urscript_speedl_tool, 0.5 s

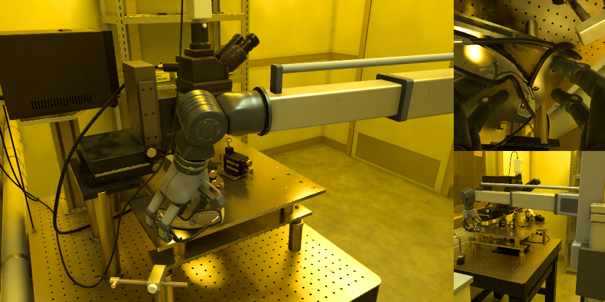R -108 393 582, -27 94 21, -62 0 -78, 51, tips 18 -33 146, 18 33 147, -18 33 147, -18 -33 147. Camera 1406, 0 38 92, 100 1 0

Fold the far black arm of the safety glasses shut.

speedl(in_tool([0.006, -0.001, -0.002, -0.02, 0.00, -0.07]), a=5)
rq_move(173)
set_thumb([0.000, 0.008, -0.001])
set_index([0.000, -0.012, 0.000])
set_middle([0.000, -0.013, 0.000])
set_ring([0.000, 0.012, -0.001])
